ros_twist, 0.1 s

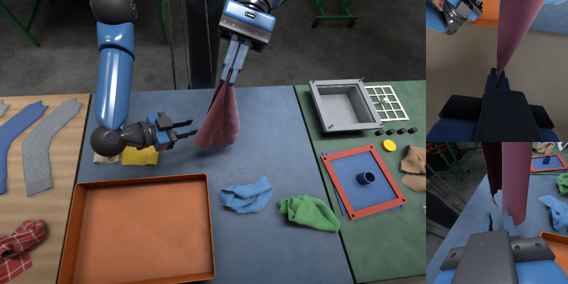R 472 -30 188, -42 80 -44, 89 47 0, 26. L 478 56 411, 83 -29 -47, 26 96 -14, 6. Base. Camera 738 10 704, -39 5 -92, 0 100 6

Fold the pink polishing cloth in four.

right_twist: {linear: {x: 0.000, y: 0.000, z: 0.000}, angular: {x: 0.00, y: 0.00, z: 0.00}}
right_gripper: {position: 0.026}
left_twist: {linear: {x: 0.000, y: 0.000, z: 0.000}, angular: {x: 0.00, y: 0.00, z: 0.00}}
left_gripper: {position: 0.005}
cmd_vel: {linear: {x: 0.000, y: 0.000}, angular: {z: 0.00}}
